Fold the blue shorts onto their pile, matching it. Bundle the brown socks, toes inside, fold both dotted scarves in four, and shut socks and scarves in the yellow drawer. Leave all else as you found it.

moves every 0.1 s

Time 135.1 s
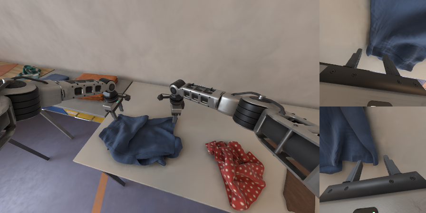C546 R522631354500600500500500600060e567559300 L439631358500600500475500403060e414544298 E500546

R501513499 L500513499
R501512500 L500512500
R500510500 L500510500
R499507499 L500507500
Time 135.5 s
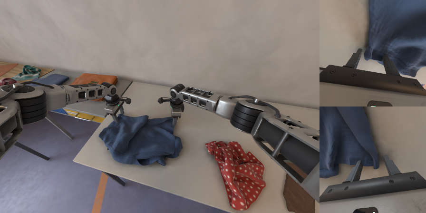C546 R523636353500600500500500600060e566561299 L439636358500600500475500403060e416548298 E500546

R500505500 L500505500
R500503500 L500503500
R500502500 L500502500
hold
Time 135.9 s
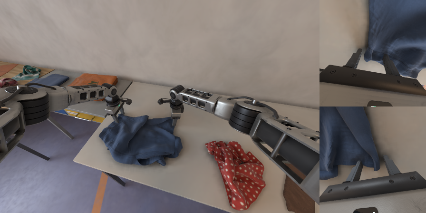C546 R523637354500600500500500600060e565561299 L439637358500600500475500403060e417549298 E500546

hold
R500502500500500500491 L500502500500500500491
hold
hold
hold
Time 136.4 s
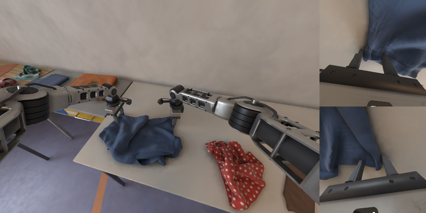C546 R523637353500600500500500600051e565561299 L439637358500600500475500403051e417549299 E500546

R500501501501500500492 L499502500500500500490
L499502500500500500490
R501502501500500500497
hold
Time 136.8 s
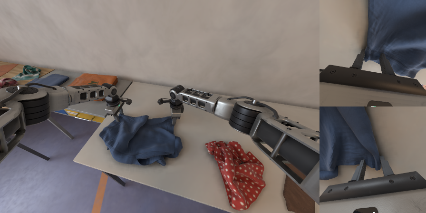C546 R522637354500600500500500600041e565561299 L439637358500600499475499403041e417549299 E500546

hold
hold
R501501500501500500492 L500502501501500500490
L500502501501500500490
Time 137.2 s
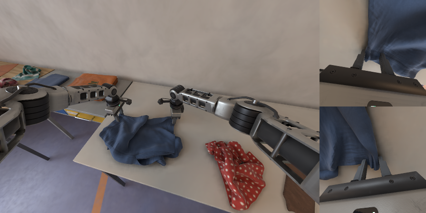C546 R523637353500600500500500600033e565561299 L439637358500600500475500403040e417549298 E500546

hold
L499502500500500500503
R500502501500500500490 L499502500500500500492
R500501501500500500490 L499502500500500500490
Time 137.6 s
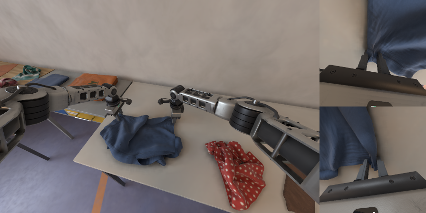C546 R523637353500600500500500600023e566562299 L439637358500600500475500403024e417549298 E500546

R500501501500500500503
hold
hold
hold
R500501500500500500490 L500502500500500500490
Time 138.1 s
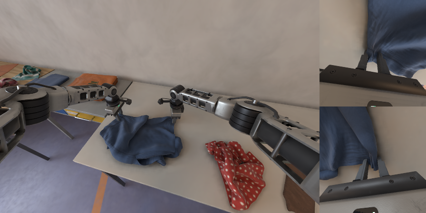C546 R523637354500600500500500600026e565561299 L439637358500600500475500403025e417549298 E500546

L500502500500500500490
hold
hold
R500501500500500500492 L500502500500500500494
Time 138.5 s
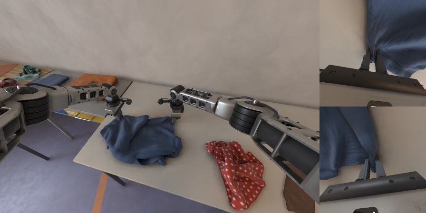C546 R523637353500600500500500600016e565562299 L439637358500600500475500403015e417549298 E500546

hold
hold
hold
R500501501500500500495 L499501500500500500495
